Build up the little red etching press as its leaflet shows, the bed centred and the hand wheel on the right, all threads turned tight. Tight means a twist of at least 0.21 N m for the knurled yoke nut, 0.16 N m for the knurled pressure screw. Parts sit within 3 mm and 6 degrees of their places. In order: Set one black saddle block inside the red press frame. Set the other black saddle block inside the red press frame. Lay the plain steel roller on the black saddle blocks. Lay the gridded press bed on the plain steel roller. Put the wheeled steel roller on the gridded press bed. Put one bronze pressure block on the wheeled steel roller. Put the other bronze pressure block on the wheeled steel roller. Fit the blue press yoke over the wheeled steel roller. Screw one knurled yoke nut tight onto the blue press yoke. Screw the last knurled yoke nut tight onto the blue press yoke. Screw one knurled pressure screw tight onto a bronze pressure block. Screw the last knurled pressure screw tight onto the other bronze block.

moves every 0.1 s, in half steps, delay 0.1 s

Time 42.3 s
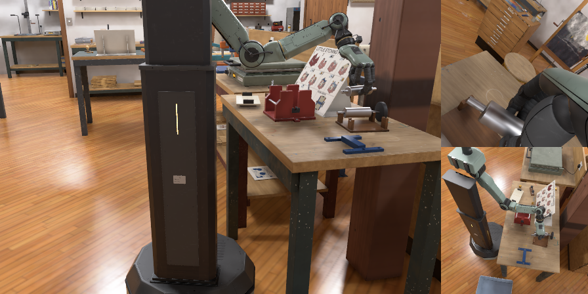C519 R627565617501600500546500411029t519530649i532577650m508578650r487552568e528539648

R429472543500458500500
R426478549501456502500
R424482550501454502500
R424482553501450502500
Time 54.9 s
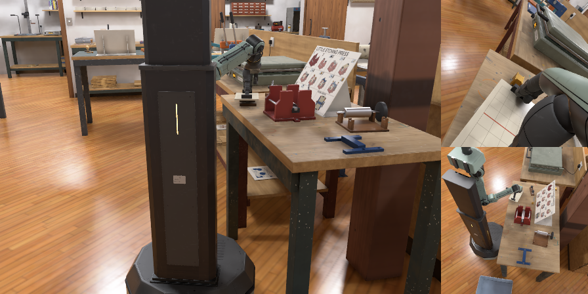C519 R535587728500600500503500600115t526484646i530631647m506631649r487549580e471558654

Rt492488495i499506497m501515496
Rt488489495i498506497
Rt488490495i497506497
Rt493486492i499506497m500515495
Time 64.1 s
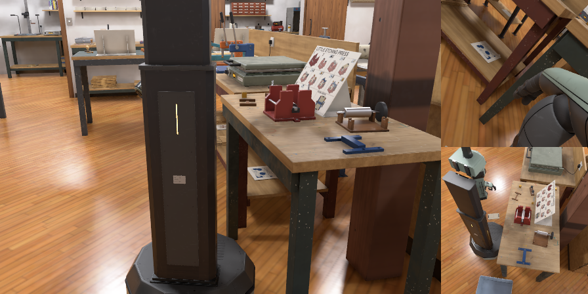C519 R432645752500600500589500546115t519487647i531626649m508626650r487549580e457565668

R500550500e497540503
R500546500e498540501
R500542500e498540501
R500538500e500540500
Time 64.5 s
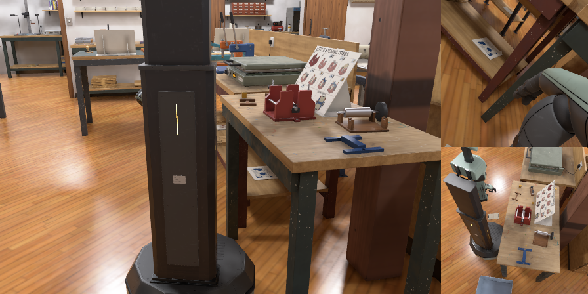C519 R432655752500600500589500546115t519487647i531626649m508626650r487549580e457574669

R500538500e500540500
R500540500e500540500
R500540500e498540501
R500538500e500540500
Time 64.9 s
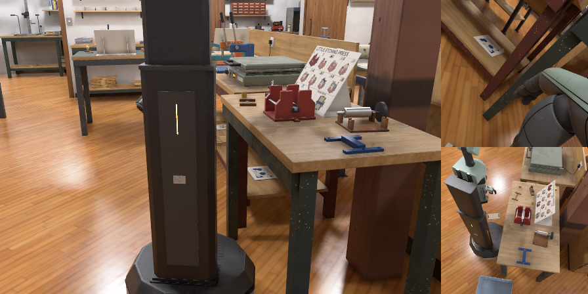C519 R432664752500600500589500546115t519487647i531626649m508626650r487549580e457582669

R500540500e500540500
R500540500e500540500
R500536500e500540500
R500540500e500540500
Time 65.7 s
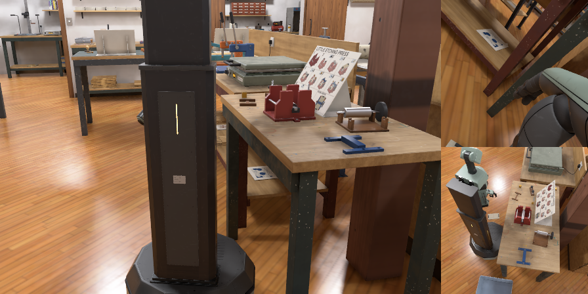C519 R432682752500600500589500546115t519487647i531626649m508626650r487549580e457600669

R500540500e500540500
R500540500e500540500
R500542500e498540501
R500540500e498540501
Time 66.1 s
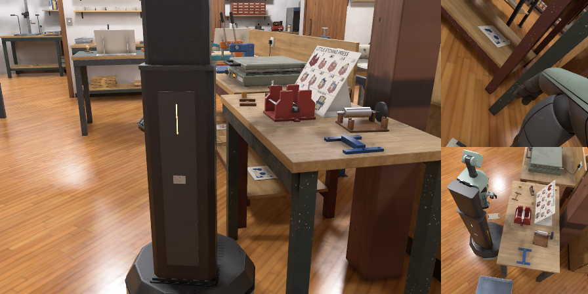C519 R432691752500600500589500546115t519487647i531626649m508626650r487549580e457609669

R500538500e500540500
R500538500e500540500
R500538500e500540500
R500540500e500540500
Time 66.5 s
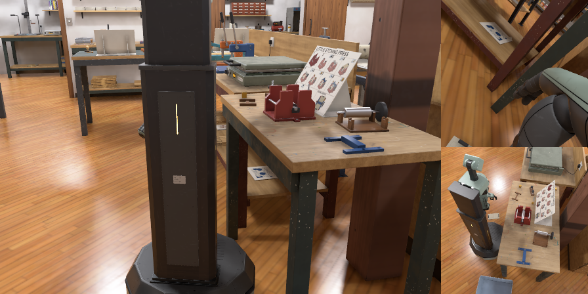C519 R432699752500600500589500546115t519487647i531626649m508626650r487549580e457618669

R500540500e500540500
R500542500e500540500
R500538500e500540500
R500538500e500540500
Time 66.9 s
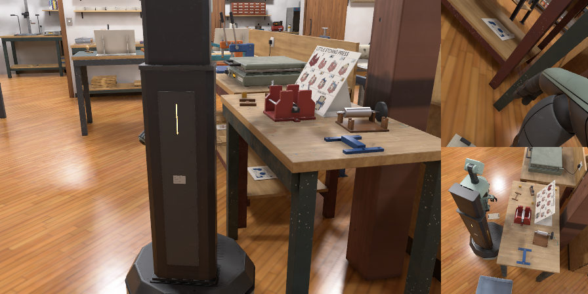C519 R432708752500600500589500546115t519487647i531626649m508626650r487549580e457626669

R500540500e500540500
R500540500e500540500
R500538500e500540500
R500538500e500540500
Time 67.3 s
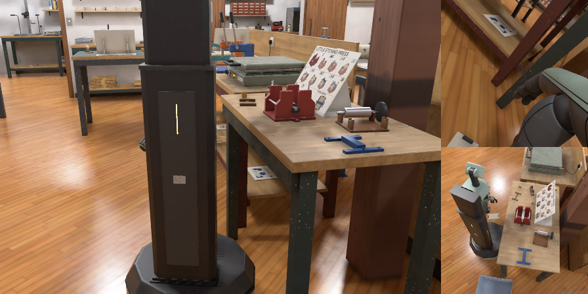C519 R432717752500600500589500546115t519487647i531626649m508626650r487549580e457635669

R500540500e500540500
R500540500e500540500
R500540500e500540500
R500538500e500540500
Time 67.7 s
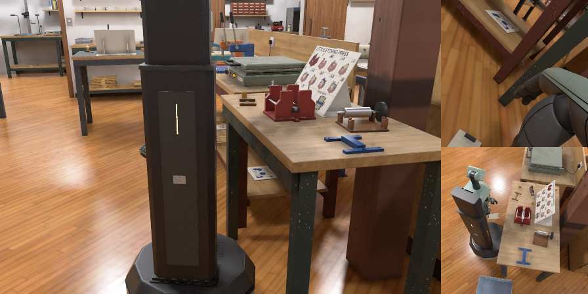C519 R432726752500600500589500546115t519487647i531626649m508626650r487549580e457644669

R500538500e500540500
R500536500e502540499
R500530500e502540499
R500522500e502534499
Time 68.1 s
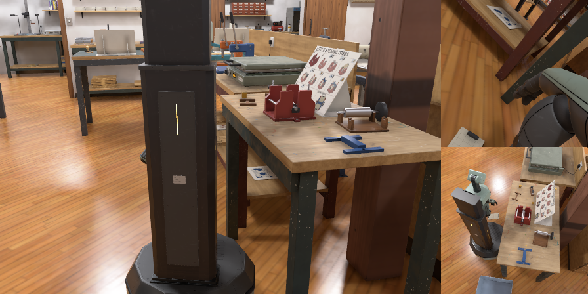C519 R432733752500600500589500546115t519487647i531626649m508626650r487549580e457653669

R502518499e502522499
R502512499e500510500
Re498504501
hold
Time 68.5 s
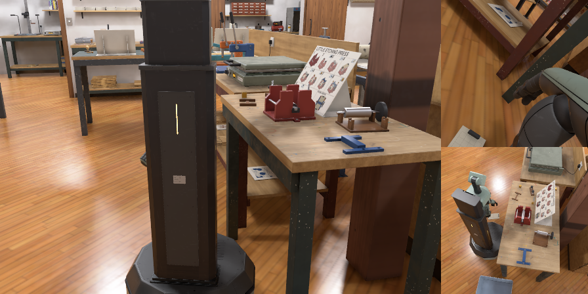C519 R432736752500600500589500546115t519487647i531626649m508626650r487549580e457656668

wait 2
R500504500
R500510500e498510501
R500520500e500522500
R500532500e500534500
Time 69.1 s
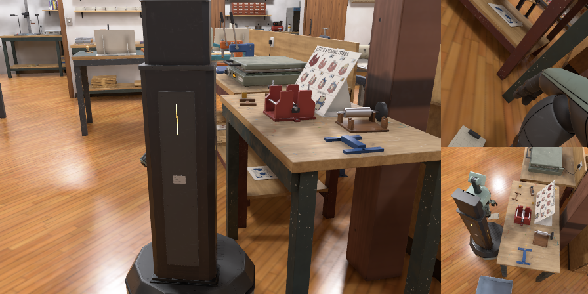C519 R432737752500600500589500546115t519487647i531626649m508626650r487549580e457658668

R500540500e498540501
R500548500e498542501
R500552500e497540503
R500548500e498538501
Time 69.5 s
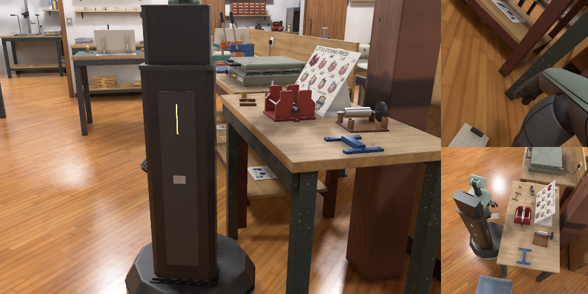C519 R432747752500600500589500546115t519487647i531626649m508626650r487549580e457667669

R498538501e500538500
R500536500e500540500
R500540500e500540500
R500538500e500540500
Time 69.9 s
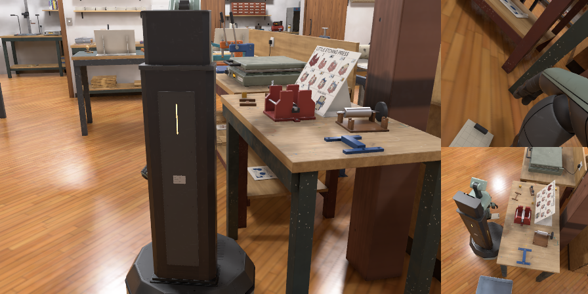C519 R432756752500600500589500546115t519487647i531626649m508626650r487549580e457676669

R500540500e500540500
R500540500e500540500
R500540500e500540500
R500538500e500540500
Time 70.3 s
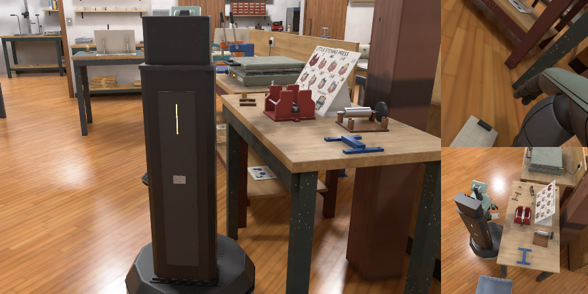C519 R432765752500600500589500546115t519487647i531626649m508626650r487549580e457684669

R500540500e500540500
R500540500e500540500
R500538500e500540500
R500540500e500540500
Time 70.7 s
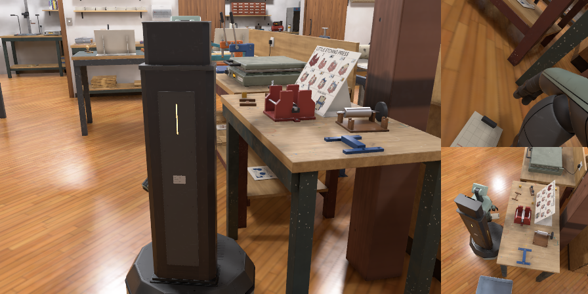C519 R432774752500600500589500546115t519487647i531626649m508626650r487549580e457693669

R500538500e500540500
R500538500e500540500
R500538500e500540500
R500540500e500540500
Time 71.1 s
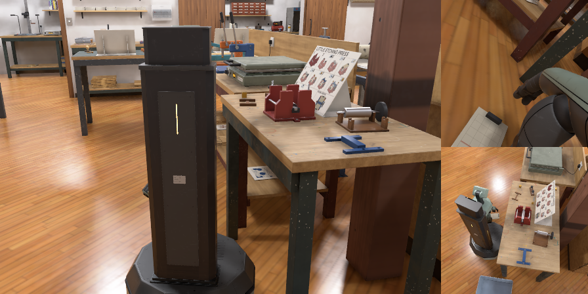C519 R432782752500600500589500546115t519487647i531626649m508626650r487549580e457702669

R500536500e500540500
R500530500e502540499
R500520500e502532499
R500510500e502516499
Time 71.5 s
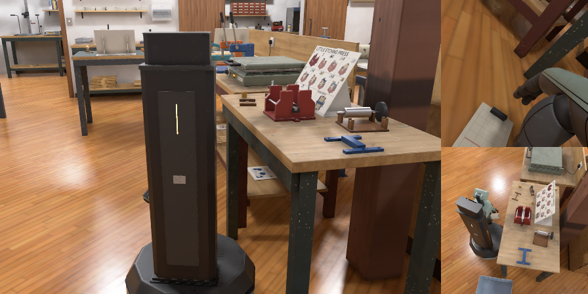C519 R432790752500600500589500546115t519487647i531626649m508626650r487549580e457710668

hold
hold
R499516498497500500500
R497530497
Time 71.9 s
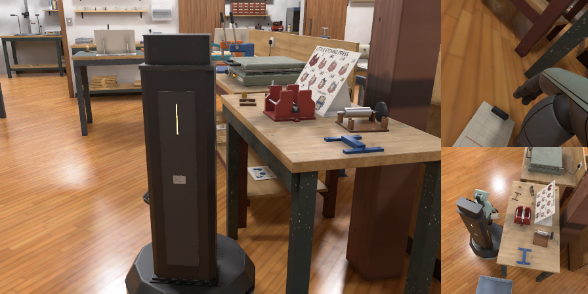C519 R432791752500600500589500546115t519487647i531626649m508626650r487549580e457711669

R497544497496500498500
R496552498496500498500
R495556497496500498500
R495556497496500498500
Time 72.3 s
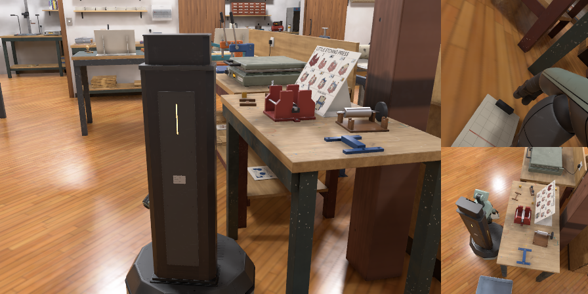C519 R431801752501600497589501546115t519487647i531626649m508626650r487549580e453709674

R497556497
R499554498499500498500
R500546500
R498532501
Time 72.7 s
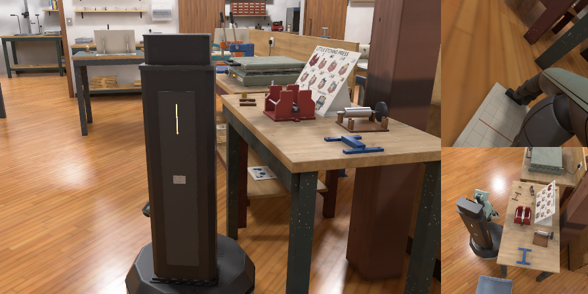C519 R431813751503600495589500546115t519487647i531626649m508626650r487549580e446706682

R500516500
hold
hold
Rt501493498i497505498m497507500
Rt500499500
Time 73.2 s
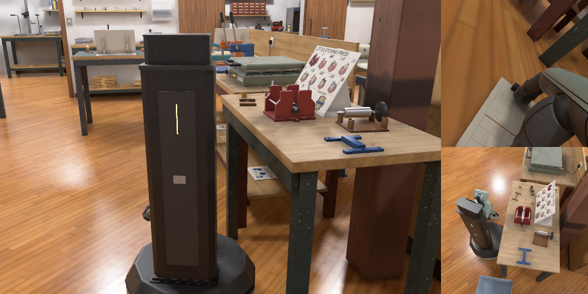C519 R431816751502600495589500546115t519487647i531626649m508626650r487549580e445705683

hold
Rt500503501
Rt500501501m500501499
Rm500501498
hold
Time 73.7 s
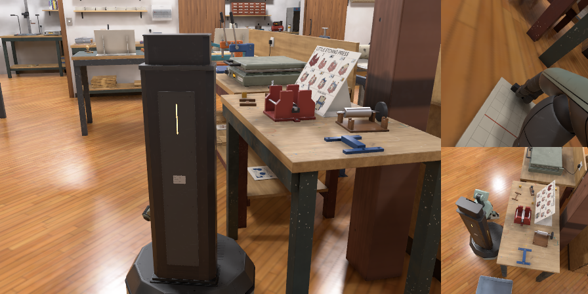C519 R431816751502600495589500546115t520486647i528630647m505632649r487549580e445705683

hold
Rm500500501
Rm500500502
Rm500499502
Rm500500502
R500502500m500500501
R498506501497500497500m500501499
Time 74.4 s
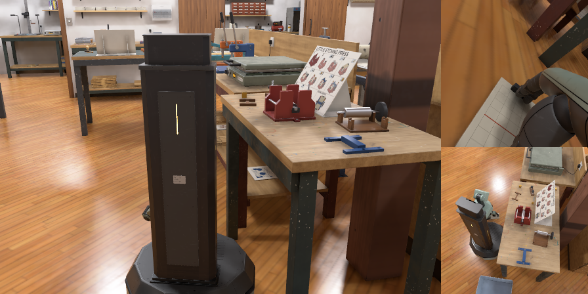C519 R431816751503600495589500546115t520486647i528630647m505632651r487549580e445705684

R497510503495500497500m500502497
R495510504493500495500m500506496
R497508503493500495500m500505496
hold
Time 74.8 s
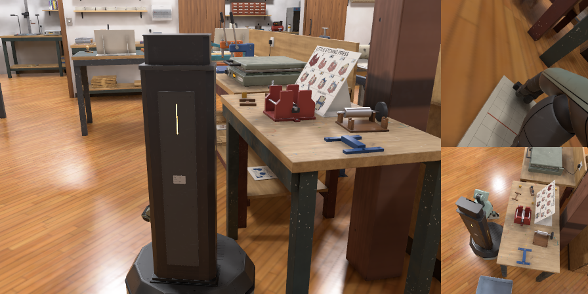C519 R430818751506599491589499546115t519487647i528630647m505633648r487549580e438699692

R500502500497500500500t500498500m501502500
Rm501500502
Rt501498499m501495504
Rt502493498i501509496m501507499
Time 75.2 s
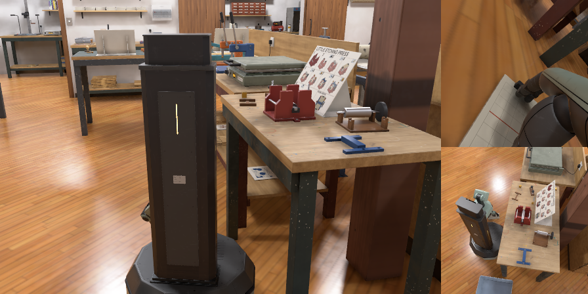C519 R430819751506599489589499545115t519487648i528630647m505633648r487549580e437698694

Rt503482492m500515495
Rt504479491i501508496m499515495
Rt505476489i502506497
Rt506476489m498515495
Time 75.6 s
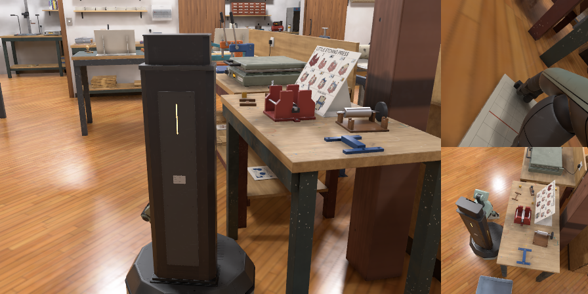C519 R430819751506599489589500545115t520487647i528635645m506633649r487549580e437698694

Rt508476489i503506497m497515495
Rt509475488m496515495
Rt509474487i503506497
hold
hold
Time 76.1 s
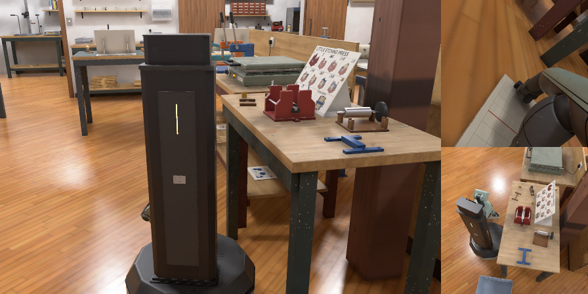C519 R430818752506599489589499546115t525486647i530633646m506632650r487549580e437698694

hold
R500490500
R500478500
R500468500
R500464500
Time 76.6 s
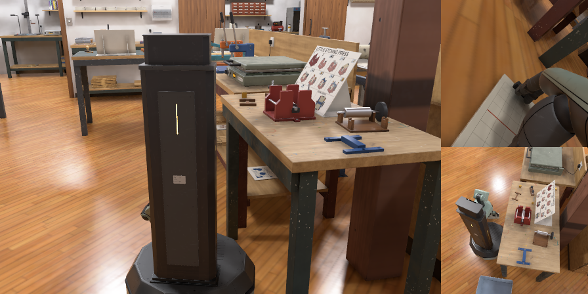C519 R430815751506599489589499546115t528484647i532632647m504632650r487549580e442703687

R500466500
R500472500
R500482500
hold
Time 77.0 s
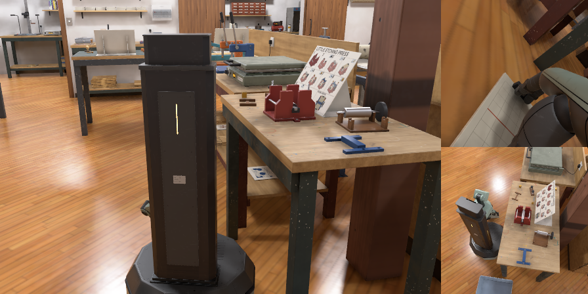C519 R430809751506599489589500546115t528484647i532632647m503632650r487549580e446705682

hold
hold
R498480501499500498500
R498460501496500498500
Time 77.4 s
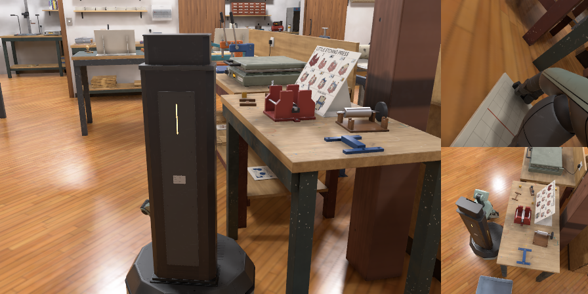C519 R430807751506599489589499546115t528484647i532632647m503632650r487549580e446706682

R500444503493500498500
R501434502493500498500
R500430503493500498500
R500432500492500497500
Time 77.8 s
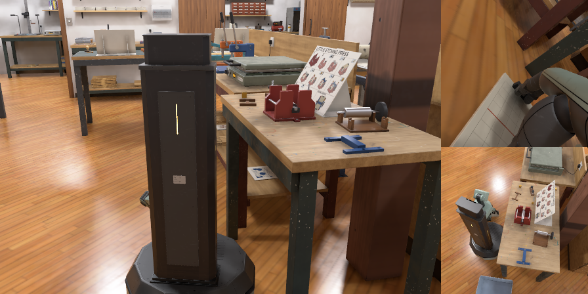C519 R430793751507598484589501546115t528484647i532632647m503632650r487549580e450707678

R498442501492500497500
R498456501493500498500
R498474501
hold
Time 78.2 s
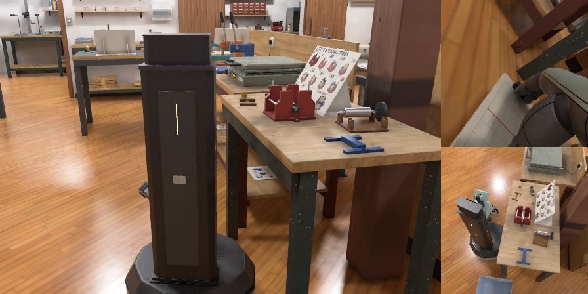C519 R430784751509598480589502545115t528484647i532632647m503632650r487549580e450708678

hold
hold
hold
R500494500
R500488500e502490499
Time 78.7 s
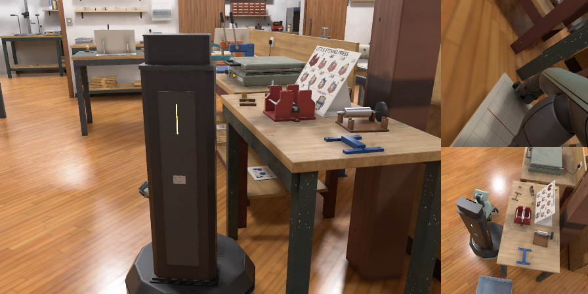C519 R430783751509597480589501545115t528484647i532632647m503632650r487549580e450707678

R500480500e500480500
R500472500e500472500
R500466500e500466500
R501460502e500460500
